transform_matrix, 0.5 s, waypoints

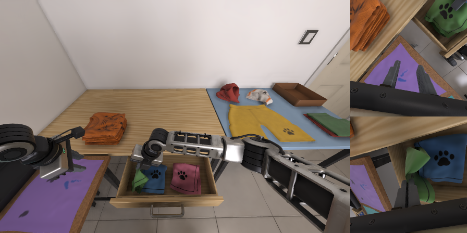R 353 152 835, -1 48 -88, 1 -88 -48, 2. L 322 338 928, 27 0 -96, -82 -52 -23, 36. Base. Head 0 42. Camera 124 0 1329, 74 0 -67, 0 -100 0
right matrix: 1.000 0.012 -0.011 0.353 0.016 -0.877 0.480 0.152 -0.003 -0.480 -0.877 0.835; gripper: 0.002
left matrix: 0.503 -0.823 0.265 0.322 -0.854 -0.521 0.003 0.338 0.135 -0.228 -0.964 0.928; gripper: 0.036
base: 0.000 0.000 0.000
head: -0.001 0.732

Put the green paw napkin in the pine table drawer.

right matrix: 1.000 0.008 -0.009 0.358 0.011 -0.825 0.564 0.093 -0.003 -0.565 -0.825 0.778; gripper: 0.000
left matrix: 0.503 -0.823 0.265 0.322 -0.854 -0.521 0.004 0.338 0.135 -0.228 -0.964 0.928
head: -0.003 0.732
